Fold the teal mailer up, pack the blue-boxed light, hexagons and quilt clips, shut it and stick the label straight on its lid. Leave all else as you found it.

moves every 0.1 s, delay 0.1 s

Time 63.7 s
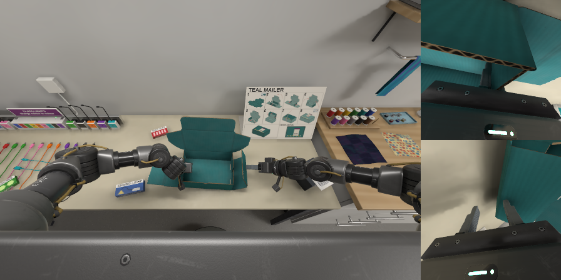C554 R552684339438570536421443477053e637599285 L468696344502591542400500505002e403612307 E500555

R466489504497500502500e486503517
R467492503497501499500e483503519
R468493502498501498493e482504518
R469495501498502496500
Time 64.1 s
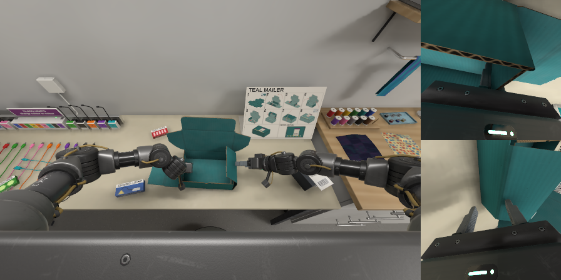C554 R538679340435569532424438479062e632600291 L468696344502590543400500504002e404613306 E500555

R472497500499503494494
R477500499499504490500
R485505499499505486500
R492507499499506483500
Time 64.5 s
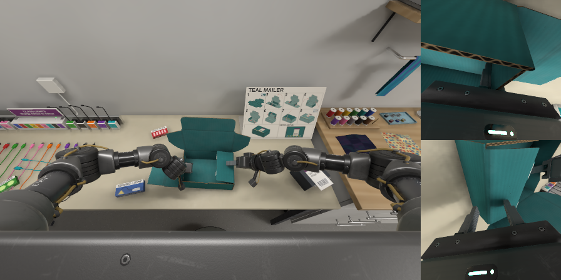C554 R528678340444576533417446483056e625602298 L468696344502590543400500504002e404612307 E500555

R496508498499507481500
R498508498499507481500
R500508498499507481500e461499527
R502512498499507481500e456501525
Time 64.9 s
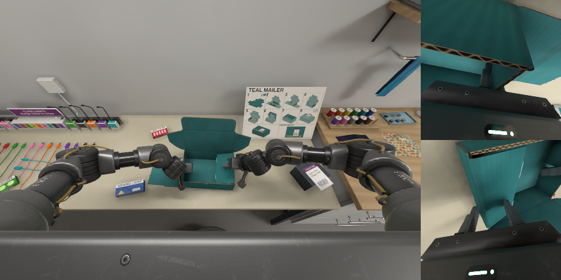C554 R526681339464586536407465491056e613603307 L468696344502590543400500505002e404612306 E500555

R503515499499507481493
R505518499499506484500
R506518499499505488475
R509516499498504491500
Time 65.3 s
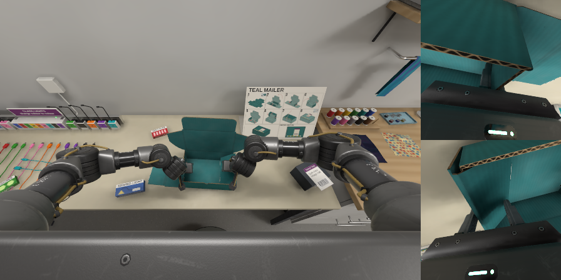C555 R527687338491592537400490501049e596605314 L469696344502590543400500505002e404612306 E500555

R510513499497503493475
R509513499497502495500
R506513499498501497492
R505512500499500498496
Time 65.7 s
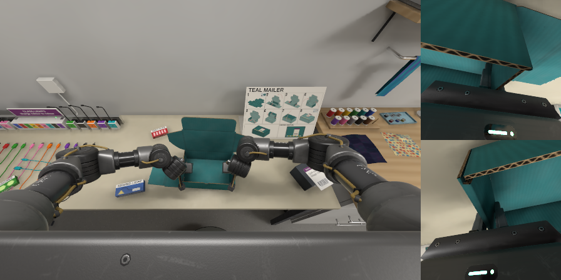C554 R530692338501594534400499505012e590607315 L468696344502590543400500505002e404612307 E500555

R502511500
hold
R501502500
R501501500500500500495
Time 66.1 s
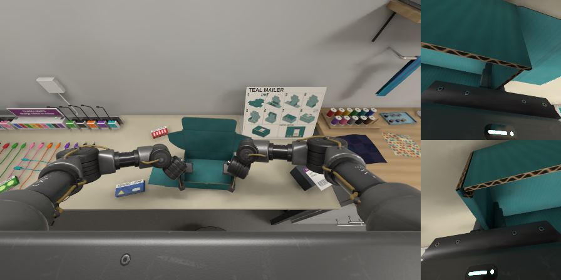C554 R531695338502594534400500505013e590609314 L469696344502590543400500505002e404612307 E500555

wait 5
R501502500
hold
R501504500
R501506500 L500501501
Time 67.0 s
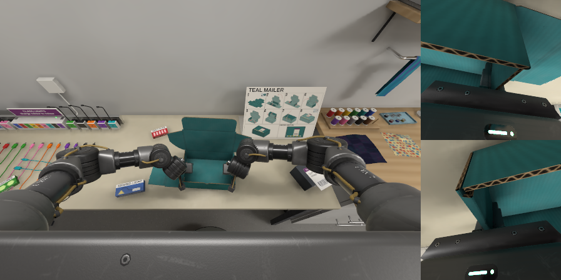C554 R531695338502594533400500505009e590609314 L469696344502591542400500505002e404612307 E500555

R501509500
R501512500e499502499
R501514500
R501516500
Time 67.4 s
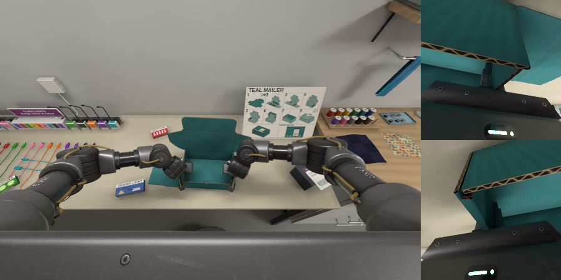C554 R531696338502594533400500506009e590609314 L469697344502591542400500505002e404613307 E500555

R501516501501499500497
R501515501501499500506
hold
hold
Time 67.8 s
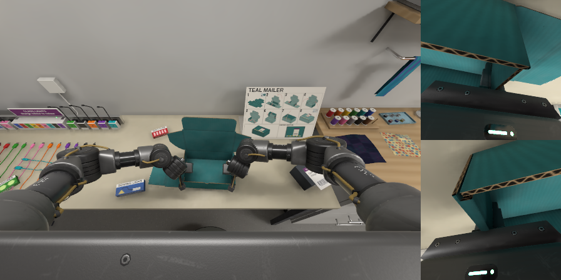C554 R531697339502595532400500505009e589609315 L469696345502591542400500505002e405613308 E500555

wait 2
R501511502 L500501502500500500518
R501509502 L500500502500500500536
R501506502 L500498502
R501503502 L500494502
L500484501501501499500
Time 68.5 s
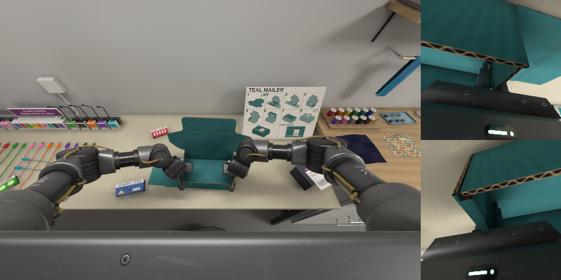C554 R531697338502595532400500505009e589609314 L468696344502591542400500505019e404612307 E500555

L500474499502502496500e487489502
L500467497503504493500
R501503502 L499464497503505490500
L495464499504506488500
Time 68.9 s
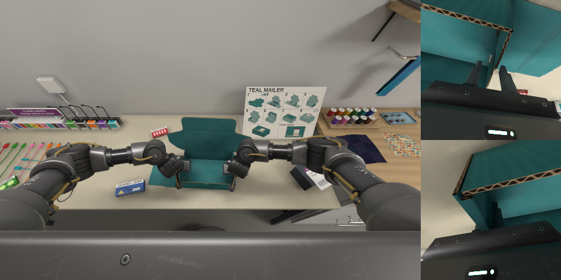C554 R531697338501595532400500505009e589609314 L468686343508589545400505508038e398609307 E500555

L490467499504506488500
L478476499503504492500e459479482
L467483500501502497489
L457489502500499502500
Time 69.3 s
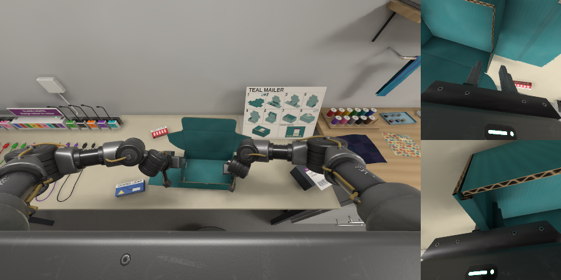C554 R531697338501595532400500505009e590609314 L464673342524584548403519515038e382601301 E500555

L452494503500497505483
L449500503500496506500
L450507502500496507492
L454518502500496507500e483494482
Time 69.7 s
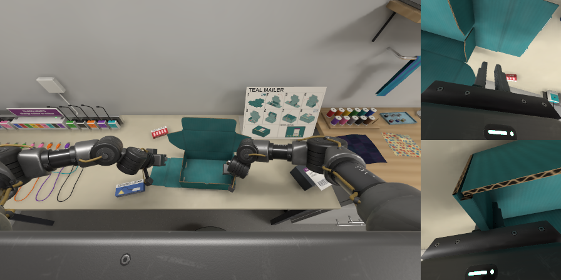C554 R531697338501595532400500505009e590609314 L445670343519585549402514513017e370594294 E500555

L459528503500496507491e490501484
L466537503501496507500e497509487
L473541502501496507500
L479539501
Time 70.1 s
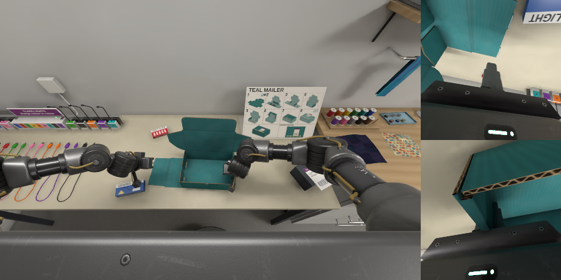C554 R531697338502595531400500505009e590609314 L429678343509586549400506508000e365594287 E500555

L485531501500499502500
L491518500
L497506500
hold
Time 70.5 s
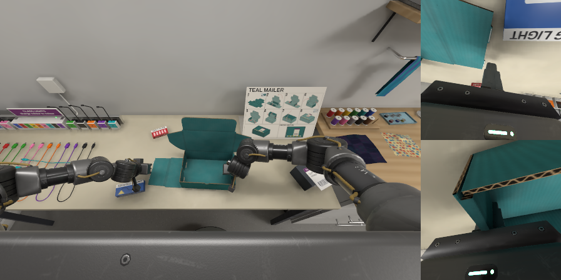C554 R531697338502595531400500505009e590609314 L420693344503587550400500505000e367599284 E500555

hold
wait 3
L502500500
hold
hold
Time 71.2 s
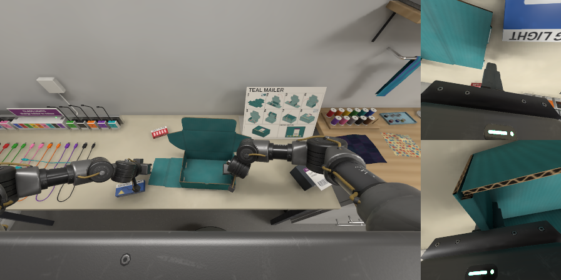C554 R531697338501595531400500505009e590609314 L421693344503586550400500505000e367599284 E500555

hold
L502509499
L504517498
L506516498
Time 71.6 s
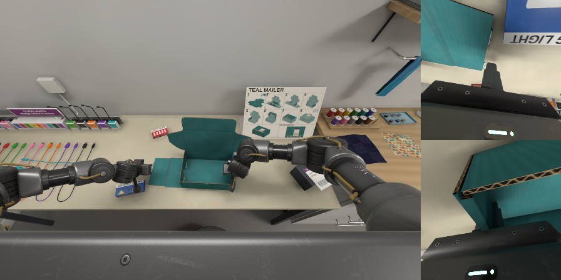C554 R531697338501595531400500505009e590609314 L421695343502587550400500505000e367600284 E500555

L506508500
L507503500
L507500500
L507493500e500496505
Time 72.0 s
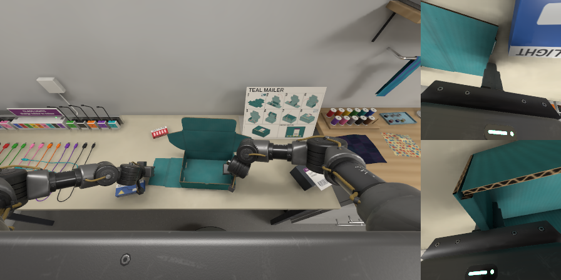C554 R531697338502595531400500505009e590609314 L423698343502586550400500504000e370603284 E500555

L508484500
L511477500
L515475500499502498500
L519476499499504493500
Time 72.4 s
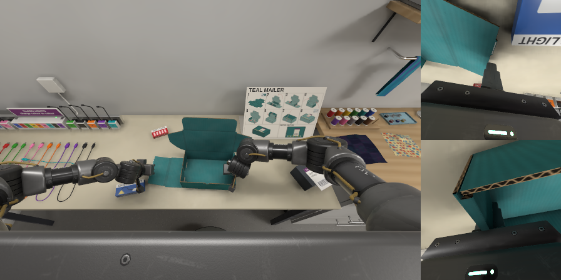C554 R532697338502595531400501505009e590609314 L425692343501586550400499504000e369600286 E500555

L522478500499506489500
L525483499498509485500
L527488500498510483500
L527499500497511481500
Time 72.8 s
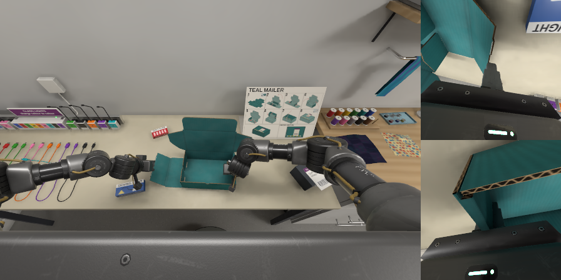C554 R532697338502595531400501505009e590609314 L431683343518586548402514513000e365596285 E500555

L525511500496511481500
L517519501497508485500
L513522500498506488500e508511502
L511525499498505492500
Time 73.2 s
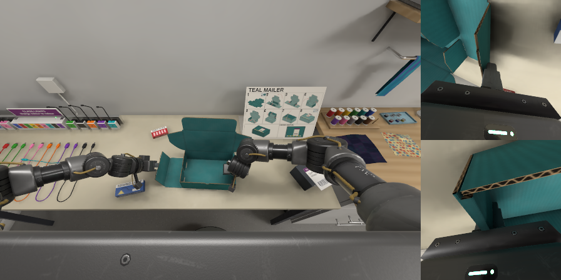C554 R531697337502595531400500505009e590609314 L439687342543581541410536523000e365597283 E500555

L510524500498504494515
L508508501498504493500
L507487502497504491531
L509477503497505490500
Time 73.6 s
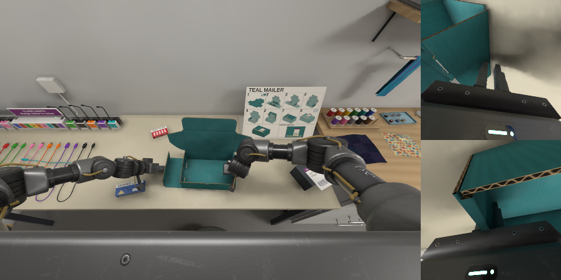C554 R531697337502595531400501505009e590609314 L443693343554577536416546528021e369601284 E500555

L514477503497505490525
L521480503497504490500
L527482503497504492514
L532485502497502495500
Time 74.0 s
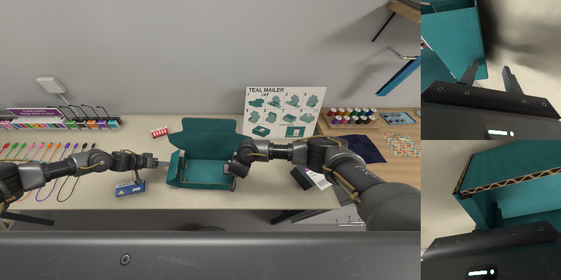C554 R531697338502595531400500504009e590609314 L449684344566569529425559530060e368599286 E500555

L534489501497501499500
L534492500497499501500e513503515
L533494500498499503493e514503516
L531496499499498504500e515504514
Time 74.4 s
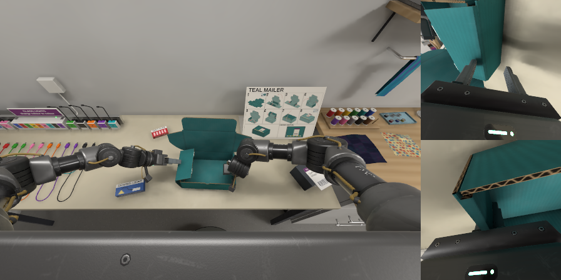C554 R531697338502595531400500505009e590609314 L462679343568569525427562529062e372600291 E500555

L528498499500497506494
L521501498500496510500
L514504498500495514500
L507507499501493517500
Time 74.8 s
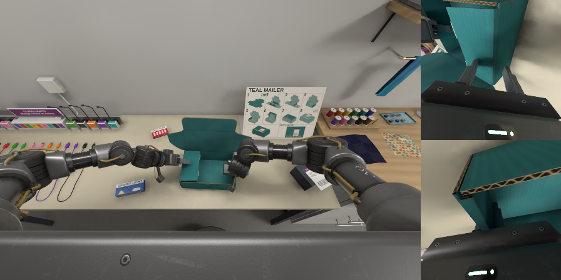C554 R531697338502595531400500505009e590609314 L472679343559576528419553525056e378602297 E500555

L503508499501493519500
L502508499501493519500
L501508499501493518500
L499512498501493518500e535503523
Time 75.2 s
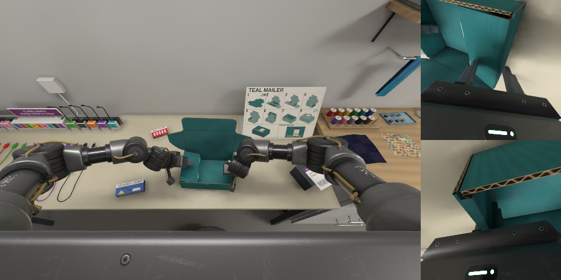C554 R531697338502595531400500505009e590609314 L473682342535587534407531517056e387603304 E500555

L496515499500493518493e539505521
L495518500500494516500e536507515
L494518500499495512490
L492517500498496509490
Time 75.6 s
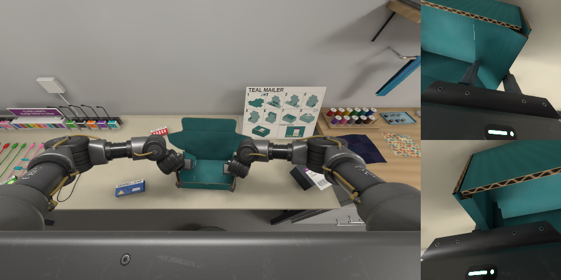C554 R531697338502595531400500505009e589609314 L472687341512592536401510509046e400605311 E500555

L490513500498497507470
L490512501498498505500
L490513501499499504490
L494515500499500502492
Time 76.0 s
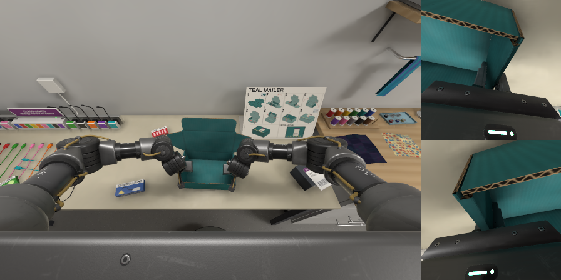C554 R531697338501595531400500505009e590609314 L469692341503594534400501505017e406607312 E500555

L495513501500500502492
L496509500
L497505500
L497504500500500500497
